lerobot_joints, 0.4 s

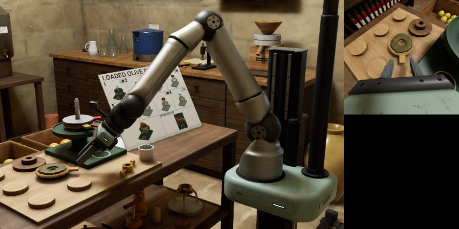R joints 76 25 45 119 74 -20 101, 490 -382 68, 51 -50 -70, -70 -71 0, 44. Torso joints 410. Base. Camera 1259 577 548, -76 -59 -28, -62 79 -1
{"j1.pos": 76.5, "j2.pos": 25.5, "j3.pos": 45.0, "j4.pos": 118.6, "j5.pos": 74.2, "j6.pos": -20.2, "j7.pos": 100.8, "grip.pos": 40, "t1.pos": 409.5, "forward.pos": 0.0, "left.pos": 0.0, "turn_left.pos": 0.0}

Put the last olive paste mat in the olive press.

{"j1.pos": 76.0, "j2.pos": 28.1, "j3.pos": 44.8, "j4.pos": 117.6, "j5.pos": 71.2, "j6.pos": -21.4, "j7.pos": 102.6, "grip.pos": 40, "t1.pos": 409.4, "forward.pos": -0.1, "left.pos": -0.1, "turn_left.pos": 0.0}
